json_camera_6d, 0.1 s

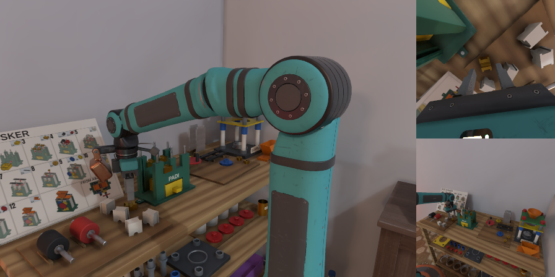R -247 170 900, -1 97 26, 39 24 -89, 45. Base. Camera 464, 0 -97 -26
{"arm": {"position": [-0.247, 0.170, 0.900], "rotation": [0.921, -0.095, 0.377, 0.388, 0.240, -0.890], "gripper": 0.045}, "base": [0.000, 0.000, 0.000]}

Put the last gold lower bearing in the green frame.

{"arm": {"position": [-0.247, 0.185, 0.904], "rotation": [0.922, -0.095, 0.376, 0.388, 0.240, -0.890], "gripper": 0.045}, "base": [0.000, 0.000, 0.000]}
